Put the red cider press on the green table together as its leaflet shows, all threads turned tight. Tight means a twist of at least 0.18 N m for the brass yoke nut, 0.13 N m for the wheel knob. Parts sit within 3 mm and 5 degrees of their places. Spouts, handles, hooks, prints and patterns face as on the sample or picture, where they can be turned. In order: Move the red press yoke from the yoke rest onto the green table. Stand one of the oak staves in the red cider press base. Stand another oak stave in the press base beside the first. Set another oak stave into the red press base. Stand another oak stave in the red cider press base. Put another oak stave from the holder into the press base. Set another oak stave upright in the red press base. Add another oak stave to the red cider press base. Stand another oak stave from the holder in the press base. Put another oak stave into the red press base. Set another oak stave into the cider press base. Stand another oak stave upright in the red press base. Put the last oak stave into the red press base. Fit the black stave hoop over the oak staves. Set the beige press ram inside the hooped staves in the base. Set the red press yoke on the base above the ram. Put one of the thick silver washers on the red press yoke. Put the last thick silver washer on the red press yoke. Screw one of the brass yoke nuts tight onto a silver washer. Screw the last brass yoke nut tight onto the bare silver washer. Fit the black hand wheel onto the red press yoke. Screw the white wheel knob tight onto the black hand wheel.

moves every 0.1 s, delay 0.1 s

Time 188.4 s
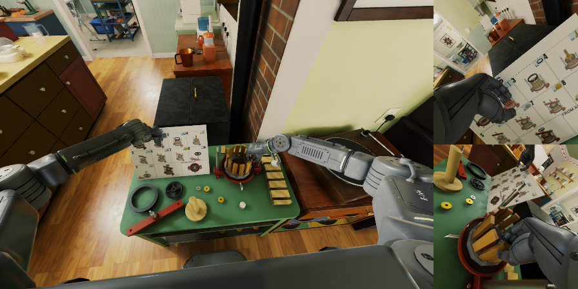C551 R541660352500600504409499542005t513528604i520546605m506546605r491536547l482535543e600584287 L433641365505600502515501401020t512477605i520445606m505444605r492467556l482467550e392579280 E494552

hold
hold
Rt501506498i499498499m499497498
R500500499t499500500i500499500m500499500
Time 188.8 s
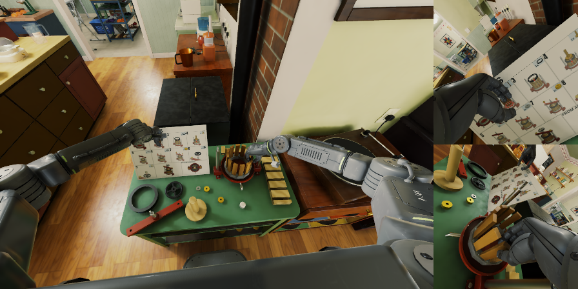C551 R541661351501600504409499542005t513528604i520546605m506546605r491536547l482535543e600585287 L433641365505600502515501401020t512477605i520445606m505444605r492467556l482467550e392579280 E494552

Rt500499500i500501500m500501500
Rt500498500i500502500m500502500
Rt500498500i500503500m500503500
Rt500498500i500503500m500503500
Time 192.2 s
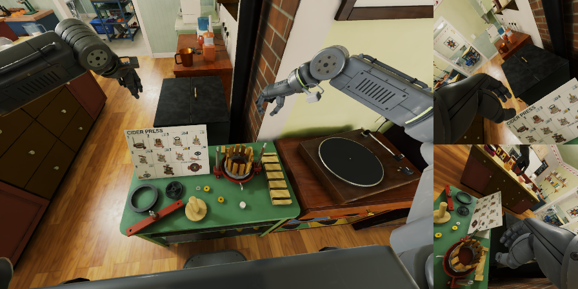C551 R541586351501600505409499542020t513523604i520555605m506555605r491533556l482533550e610555286 L433576365505600502515501401020t512477605i520445606m505444605r492467556l482467550e388543281 E494552

R500523499e499525501 L500523499e501525501
R499529499e499528501 L500529499e501529501
R499534499e499531501 L500534499e501532501
R500533499e499532501 L500534498e500532501
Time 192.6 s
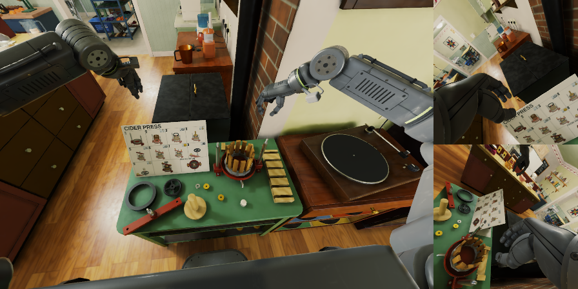C551 R541586351501600504409499542020t513523604i520555605m506555605r491533556l482533550e610554286 L433576365505600502515501401020t512477605i520445606m505444605r492467556l482467550e388542281 E494552

R500527499e499528501 L500528498e500527500
R500526498e499527501 L500526498e501526501
R500527498e499527501 L500526498e501527501
R500527498e499527501 L500526499e501528501
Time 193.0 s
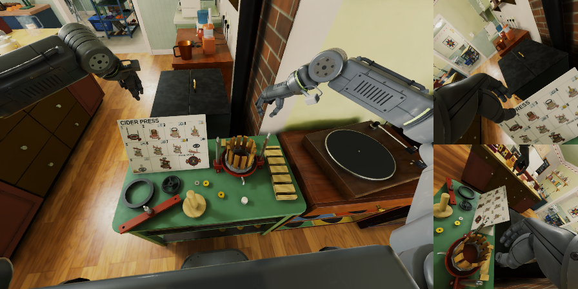C551 R541588351501600505409499542020t513523604i520555605m506555605r491533556l482533550e610555286 L433578365505600502515501401020t512477605i520445606m505444605r492467556l482467550e387543281 E494552

R500525499e499527501 L500525499e501527501
R499526499e499527501 L500526499e501527501
R499525499e499527501 L500525499e501527501
R499525499e499527501 L499525499e501527501
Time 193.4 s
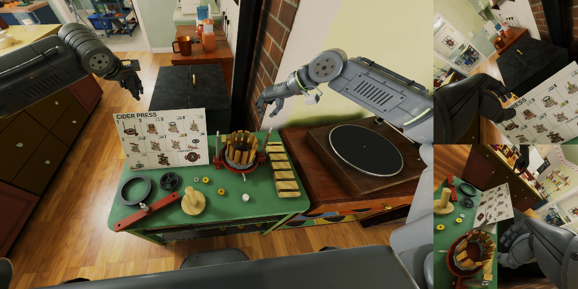C551 R541588351501600505409499542020t513523604i520555605m506555605r491533556l482533550e610555286 L433578365505600502515501401020t512477605i520445606m505444605r492467556l482467550e387543281 E494552

R500526499e499527501 L499526499e501527501
R500525499e499527501 L500526499e501527501
R500525499e499526501 L500525499e501526501
R500525499e499526501 L500525499e501526501
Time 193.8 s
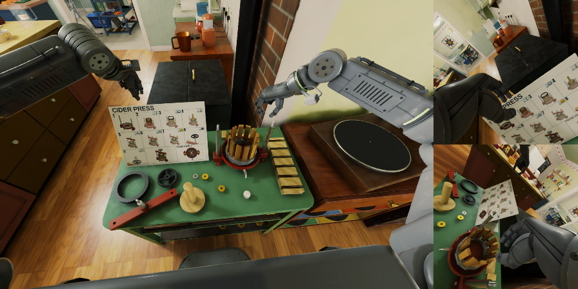C551 R541588351501600505409499542020t513523604i520555605m506555605r491533556l482533550e610555286 L433578365505600502515501401020t512477605i520445606m505444605r492467556l482467550e387543281 E494552

R500526498e499526501 L500525498e501526501
R500526498e499527501 L500526498e501527501
R500525499e499527501 L500525498e501527501
R500525499e499527501 L500525499e501527501
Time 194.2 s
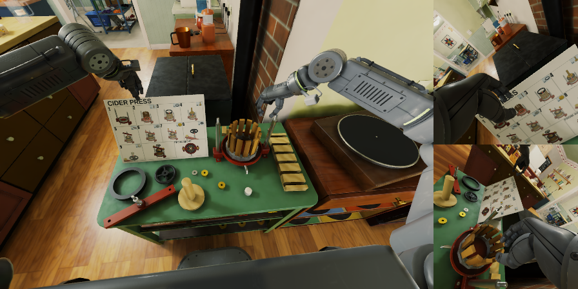C551 R541588351501600504409499542020t513523604i520555605m506555605r491533556l482533550e610555286 L433578365505600502515501401020t512477605i520445606m505444605r492467556l482467550e387543281 E494552

R500525499e499527501 L500525499e501526501
R500525499e499526501 L500525499e501526501
R500525499e499526501 L500525499e501526501
R500523499e499526501 L500524499e501526501
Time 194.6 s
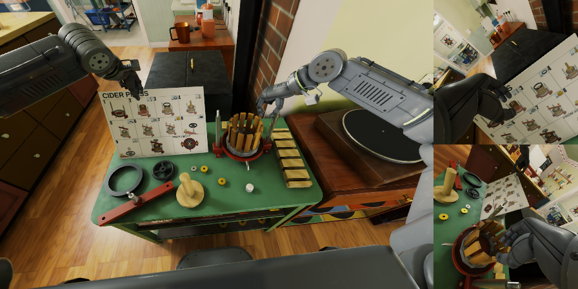C551 R541588351501600504409499542020t513523604i520555605m506555605r491533556l482533550e610555286 L433578365505600502515501401020t512477605i520445606m505444605r492467556l482467550e387543281 E494552

R499520499e499525501 L500521499e501524501
R499516499e499521502 L500516499e502520501
R500510499e499514501 Le501512500
L499504499
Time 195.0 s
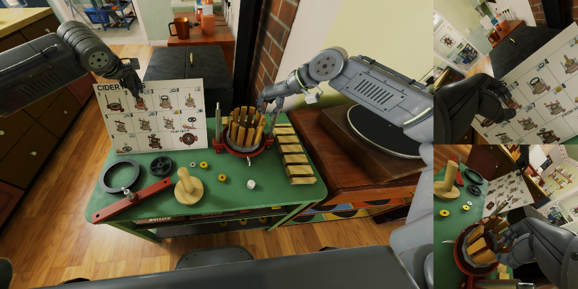C551 R541586351500600505409498542020t513523604i520555605m506555605r491533556l482533550e610555286 L433576365505600502515501401020t512477605i520445606m505444605r492467556l482467550e388543281 E494552

hold
hold
hold
Rt500496501i500505501m500502500
Rt500486502i500516502m500511502r500499510l501499503
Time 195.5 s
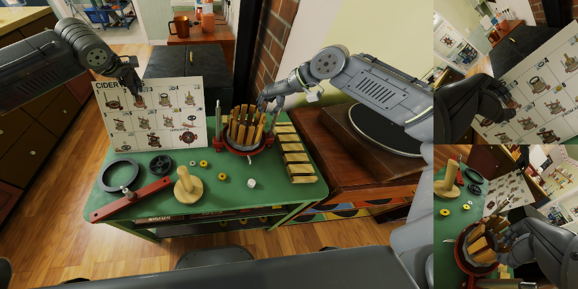C551 R541586352501600504409499542020t513523604i520556605m506555605r491533556l482533550e610555286 L433576365505600502515501401020t512477605i520445606m505444605r492467556l482467550e388543281 E494552

Rt500475501i499524501m499522502r499508532l501500521
Rt500472498i498527498m498524501r498537545l498520539
Rt500479497i498519497m498524498r498552536l493549534
Rr499544515l493553515
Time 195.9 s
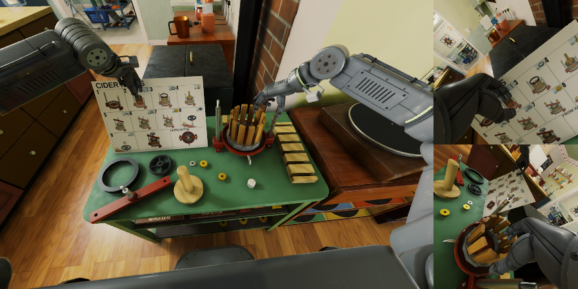C551 R541586352501600504409499542071t513497605i518583606m504578607r490551597l482539582e610555286 L433576365505600502515501401020t512477605i520445606m505444605r492467556l482467550e388543281 E494552

Rt500495499r500526500l496534499
Rr500512498l500515494
hold
hold
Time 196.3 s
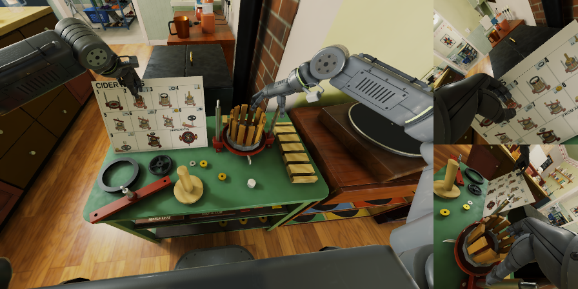C551 R541586352501600504409499542081t512489603i518589604m504590605r489589603l476585587e610555286 L433576365505600502515501401020t512477605i520445606m505444605r492467556l482467550e388543281 E494552

R494488495t500503501i500495501m500497500r500498500l500497502 L491494491500502500500e494494492
R486479491500499500500t500508501i500489501m500491500r500492500l500492504 L481488482500503501500e486491481
R471481483500498500500t500511501i500486501m500488500r500489500l500490505 L468481471500505501500e478491469
R457493475500497500500t500512500i500488500m500488500r500489499l500489503 L459477464500507501500
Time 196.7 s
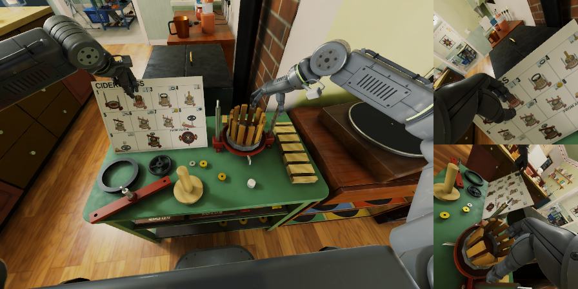C551 R538582350500600504409498541075t512495604i517581605m504584605r489585603l477581589e609554287 L429574362504600502513501401020t512477605i520445606m505444605r492467556l482467550e385542278 E494552

R449506471499496500500t500511500i500489500m500488500r500489500l500489501 L454474461499508501500
R446516469499496500500t500512500i500489500m500488500r500489500l500488500 L453473460499508501500
R446521469499496501500t500513500i500489500m500488500r500488500l500494500 L453472459499508502500
R447522469500497501500t500512500i500495500m500489500r500488500l500494500 L453472458499508502500
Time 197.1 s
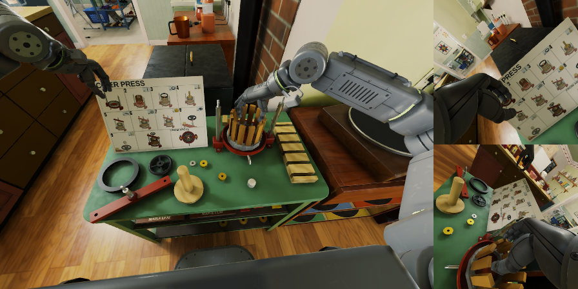C551 R522584342501600504407499538046t513509605i517566606m504569605r489571602l477566592e606555292 L415565350503600501505501400020t512477605i520445606m505444605r492467556l482467550e377540265 E494552

R447522469500497501500t500503500i500495500m500495500r500495500e476508521 L453472458499509502500
R447523469499496501500t500503500m500496500r500495500e471508523 L453472459499508502500
R447523469499496500500t500501500m500499500 L457475463499508501500
R447523470499496500500t500507499i500497499m500498500 L463478467500507501500e494500472
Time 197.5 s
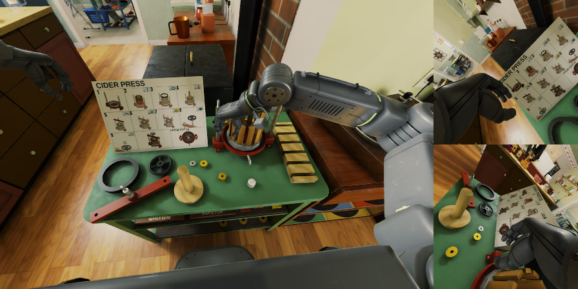C551 R504592332500600503406499534032t513516605i517560606m504561605r489562602l477562592e598557299 L399556337501600501495501400020t512477605i520445606m505444605r492467556l482467550e371542251 E494552

R446523473500497500500t500500499i500499500m499500500 L472483474500505501500e496497477
R445523475500497501500t500504500i500498500m500498500 L480487481500503501500e498494483
R444523478500496501500t500499500i500501500m500499500 L488492488
R443523481499496501500m501500500
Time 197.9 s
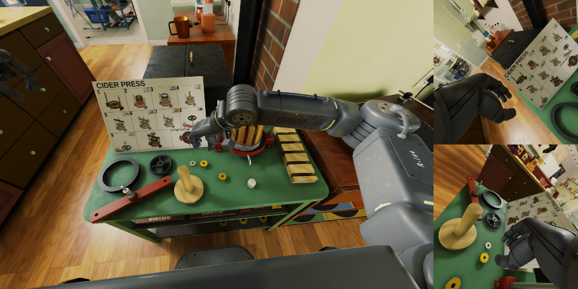C551 R486600324501600503405500531026t513520604i517558605m503559605r489560602l477562592e584561308 L390551329500600501490501401020t512477605i520445606m505444605r492467556l482467550e369542242 E494552

R442523485499496501500t500499500m500501500
R442523487
R441522489500497501500 L501498499500501500500
R441523489500497501500
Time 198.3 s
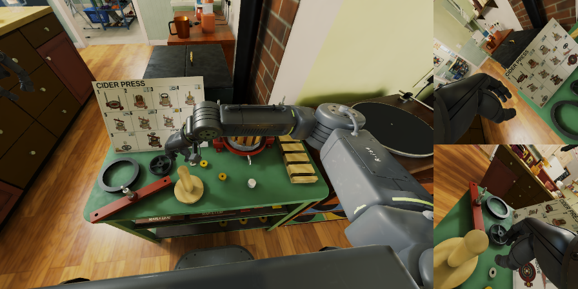C551 R467608319500600501404500527028t512519604i517559605m504560605r489560602l477562592e567567313 L388551328500600500489500401020t512477605i520445606m505444605r492467556l482467550e369541241 E494552

R441522490500496501500e440512500
R441523490500496500500e439511496
R441523491500496500500e440510492
R441522491e441510488
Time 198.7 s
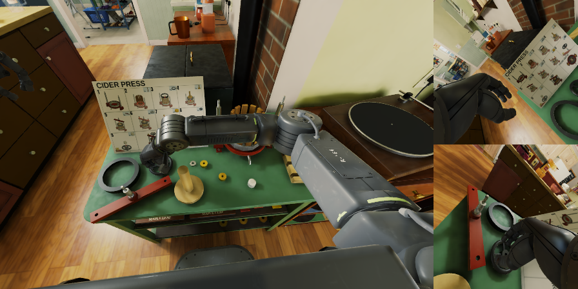C551 R449614316500600500403500523028t512519604i517559605m503560605r489560602l477562592e547571314 L389550328500600500488500401020t512477605i520445606m505444605r492467556l482467550e370541241 E494552

R446520492500497501500
R451518492
R462514494501498501500 L502499499
R472511496
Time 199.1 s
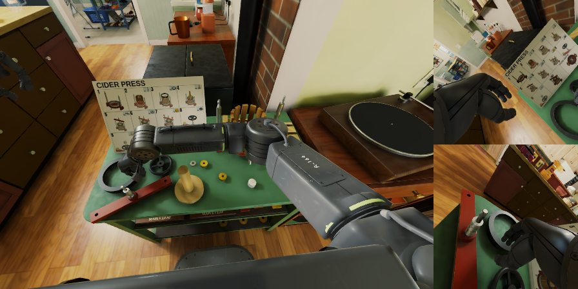C551 R429622314501600500402501519028t512519604i517559605m503560605r489560602l477562592e528574310 L389550328500600500489500401020t512477605i520445606m505444605r492467556l482467550e370541241 E494552

R484506498501499501500
hold
hold
hold
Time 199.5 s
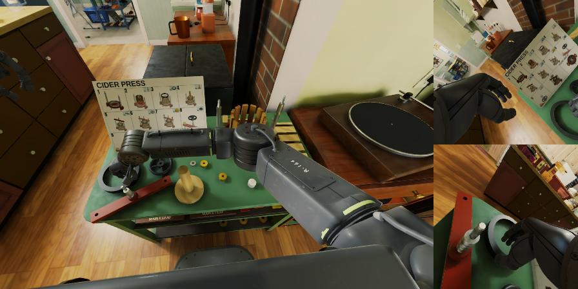C551 R423624313500600500402500518028t512519604i517559605m503560605r489560602l477562592e521576307 L389550328500600500489500401020t512477605i520445606m505444605r492467556l482467550e370541241 E494552

hold
hold
hold
R502500500 L502499499
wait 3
R502507498
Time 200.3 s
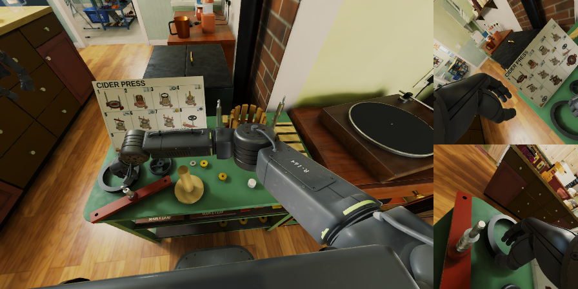C551 R423624313500600501402500518028t512519604i517559605m503560605r489560602l477562592e521576307 L389550328500600500489500401020t512477605i520445606m505444605r492467556l482467550e370541241 E494552

R503514498499500499500t500502500i500498500m500497500r500497500l500497500
R503520498t500504500i500496500m500495500r500495500l500495500
R502519499r500495500l500495500
R501513499t500504500i500496500m500495500r500495500l500495500
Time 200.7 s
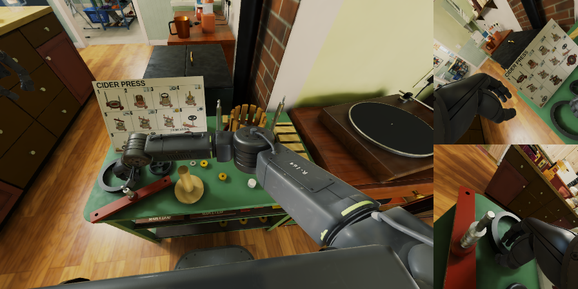C551 R424629313501600500402501518023t513521604i517557605m503557605r489556602l477558592e521578306 L389550328500600500489500401020t512477605i520445606m505444605r492467556l482467550e370541241 E494552

R501507499t500503500i500501500m500495500r500495500l500495500
Rt500503500m500495500r500495500l500495500
Rt500503500i500503500m500495500r500495500l500495500
Rt500503500m500495500r500495500l500501500
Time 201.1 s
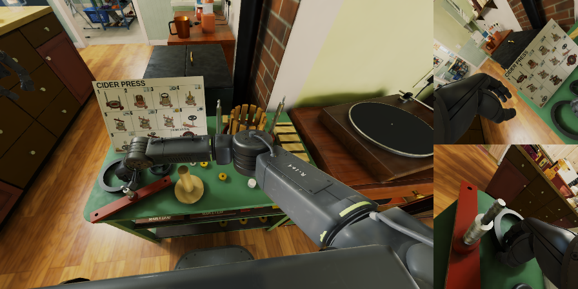C551 R424632313501600499402501518016t513525604i517557605m503551605r489551602l477553592e521580305 L389550328500600500489500401020t512477605i520445606m505444605r492467556l482467550e370541241 E494552

Rt500504500m500495500r500494500
Rt500499500m500495500r500494500
Rm500495500
R501491499t501511497i500495499m500498499r500502499l500499500
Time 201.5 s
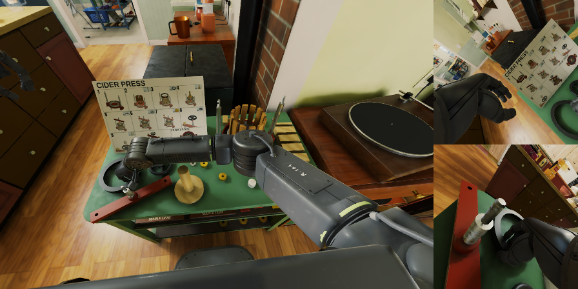C551 R424632313501600500402501518012t513527604i517558605m503546605r489545603l477554592e521580305 L389550328500600500489500401020t512477605i520445606m505444605r492467556l482467550e370541241 E494552

R501477499t502524491i500488497m500496497r500502499
R501460499500501500500t504532485i500484495m500494496l501498500e501479508
R501446499500503500500t503526487m501491495r501494497l501497500e500471510
R501435499500505500500t502523488i499485495m501490494r502491496l500498500e499466510
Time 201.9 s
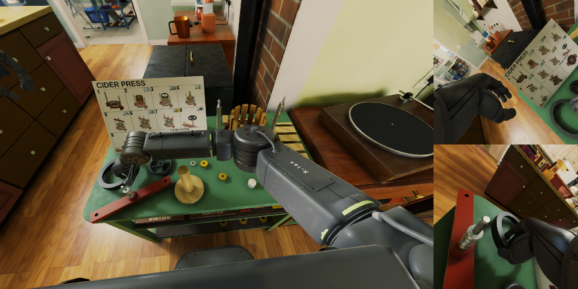C551 R424624313501600499402501519004t514533603i518555605m503545605r489549603l477553592e521577306 L389550328500600500489500401020t512477605i520445606m505444605r492467556l482467550e370541241 E494552

R501431499500505500500t501523489m501489494e498457510
R503430499500505500500l500499500e500451509
R507430499500505500500l500499500e504442509
R516434500500505500500t499523489m501493496r500496498e512444509 Le500501500
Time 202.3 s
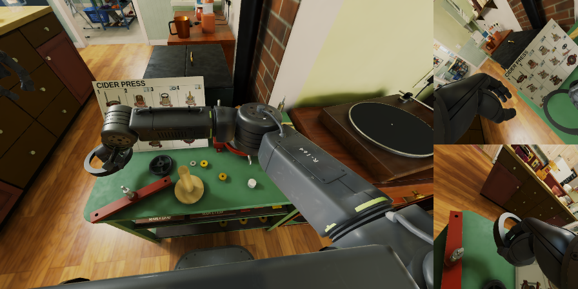C551 R424603313502600499403502524002t516534603i516554604m503542604r490545601l477551592e521564310 L389551328500600500489500401020t512477605i520445606m505444605r492467556l482467550e370541241 E494552

R528439502501505499500e524445509
R540447503500505499500t498523488l500498500e535453509
R551457504500505499500e545463509
R558466505500506500500
